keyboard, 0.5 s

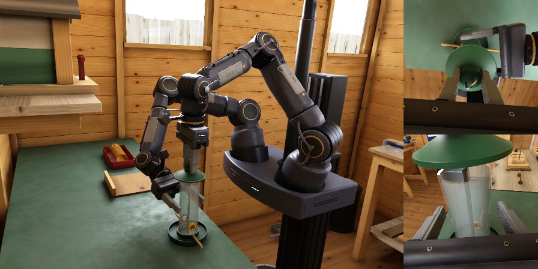R -15 443 808, 67 25 -70, -72 0 -69, 80. L -17 327 810, -1 100 -1, -47 0 88, 32. Base. Camera 550, 1 28 96, 100 -5 0

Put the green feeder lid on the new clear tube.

R> f2 w1 x28 L> x32
